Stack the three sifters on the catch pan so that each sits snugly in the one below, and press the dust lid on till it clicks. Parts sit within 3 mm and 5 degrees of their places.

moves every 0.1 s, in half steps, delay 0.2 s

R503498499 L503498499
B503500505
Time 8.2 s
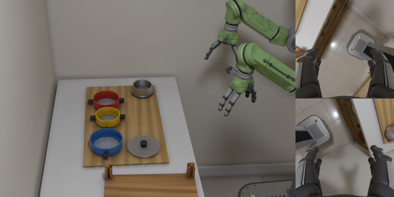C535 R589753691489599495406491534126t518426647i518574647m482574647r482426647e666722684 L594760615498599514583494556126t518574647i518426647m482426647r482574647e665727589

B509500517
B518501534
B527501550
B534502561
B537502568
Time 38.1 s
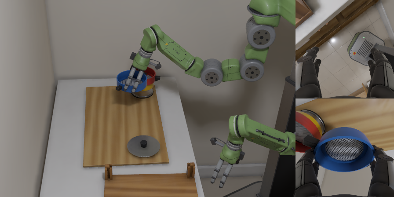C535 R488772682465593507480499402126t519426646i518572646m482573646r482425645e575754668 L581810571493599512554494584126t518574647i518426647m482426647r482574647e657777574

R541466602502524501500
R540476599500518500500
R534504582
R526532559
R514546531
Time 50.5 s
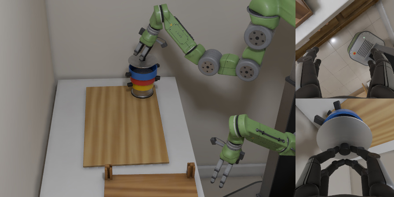C535 R494763713463592515462499408021t518482646i518519646m482505641r482495641e575751680 L581810571493599512554494584126t518574647i518426647m482426647r482574647e656778574

R504504498502500501500
hold
hold
hold
hold
hold
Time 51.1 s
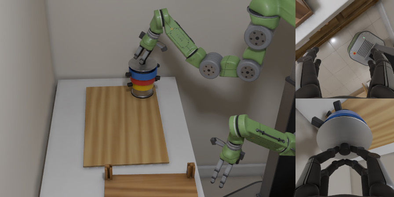C535 R495765713463591515462500408021t518482646i518519646m482505641r482495641e576753679 L582810571493599512554494584126t518574647i518426647m482426647r482574647e656778574

R504496498
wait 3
R504500498
R504504498
R504506498
R503506499
R504506500
R504506500
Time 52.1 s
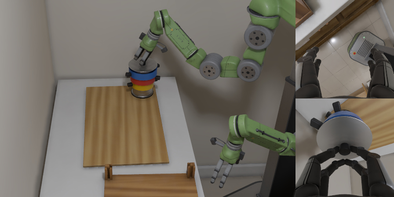C535 R495767713463591515462500408021t518482646i518519646m482505641r482495641e576754679 L582810571493599512554494584126t518574647i518426647m482426647r482574647e656778574

R503506499
R503506499
R503508499
R503508499
R503506499
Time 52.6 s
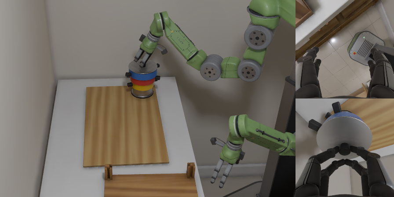C535 R495770713463591515462500408021t518482646i518519646m482505641r482495641e577756679 L582810571493599512554494584126t518574647i518426647m482426647r482574647e656778574

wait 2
R503508499
R503514499
R503520499
R503526499
R503532499
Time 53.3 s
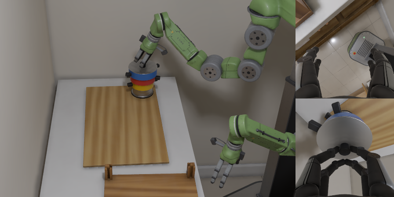C535 R495770713462591516462500408021t518482646i518519646m482505641r482495641e577756678 L582810571493599512554494584126t518574647i518426647m482426647r482574647e656778574

R502536501
R500538500
R502540501
R500542500
R500544500
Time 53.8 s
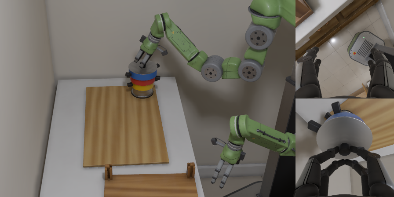C535 R495770713461591516461500408021t518482645i518519645m482505641r482495641e577757678 L582810570492599512554494584126t518574647i518426647m482426647r482574647e656778574

hold
hold
R499514502499500497500t500511496i500483494m500491496r500509496
R500520500t501500500i500499500m500499500r500501500
R500512500t500499500i500501500m500501500r500499500
R503504499498498499500t500498501i500502501m500501500r500499500
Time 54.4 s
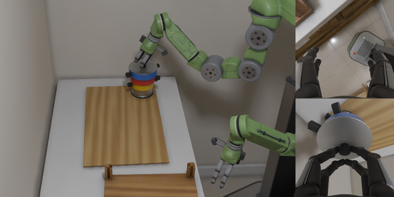C535 R495770713462591516461500408022t518481645i518519645m482506642r482494642e577757678 L582810571493599512554494584126t518574647i518426647m482426647r482574647e656778574

R503502499t500498500m500502499r500498499
R503500499t500497500i500503501m500502500r500498500
R503486499t500489501i500510501m500515503r500485503
R503468499t501482501i500519501m500523504r500477504
R505446498501500503500t501480501i500522501m500528504r500472504
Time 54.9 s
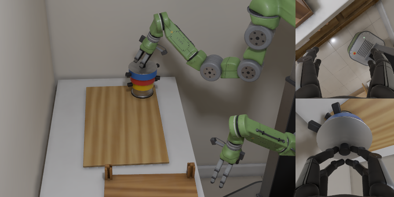C535 R495769713463592515462500408031t518476646i518523646m482511642r482490642e577756679 L581810571493599512554494584126t518574647i518426647m482426647r482574647e656778574

R511436497502500504500t500482500i500520500m500526502r500473502
R517432494503500506500t500483500i500518500m500524501r500476501
R521436491503500506500m500518500r500482500
R519448490502500505500t500494500i500506500
R517462491r500495500
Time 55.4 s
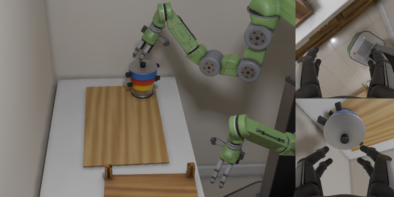C535 R498752712459589517462500408089t518447647i518552647m482550647r482450647e576749679 L582810571493599512554494584126t518574647i518426647m482426647r482574647e656778574

R512482495
hold
hold
hold
R503498499502500501500
hold
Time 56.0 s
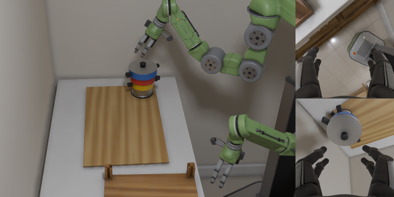C535 R499749711458589517462500408090t518447647i518553647m482553646r482447647e577746679 L581810571493599512554494584126t518574647i518426647m482426647r482574647e656778574

hold
hold
hold
hold
hold
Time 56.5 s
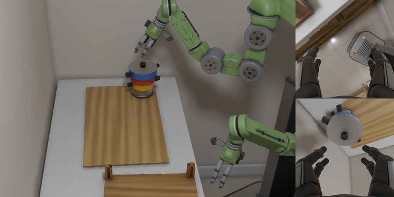C535 R499749711458589517462500408090t518447647i518553647m482553646r482447647e577747678 L582810571493599512554494584126t518574647i518426647m482426647r482574647e656778574

hold
hold
hold
hold
hold
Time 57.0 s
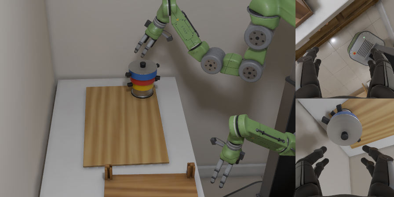C535 R499749711458589517462500408090t518447647i518553647m482553646r482447647e577747678 L582810571493599512554494584126t518574647i518426647m482426647r482574647e656778574

done
